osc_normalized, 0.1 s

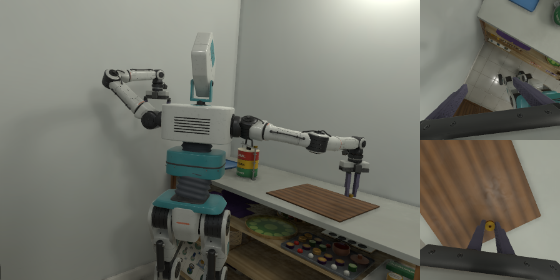R 218 -755 76, 0 0 -100, 26 -97 0, 26. L 331 341 363, 0 0 -100, 0 -100 0, 128. Base. Camera -1365 -388 527, 96 22 -15, 23 -97 6

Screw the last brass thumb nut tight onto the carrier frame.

[0.036, 0.041, 0.046, 0.003, 0.000, 0.119, 0.99, 0.000, 0.000, 0.000, 0.000, 0.000, 0.000, -1.00, 0.000, 0.000, 0.000]
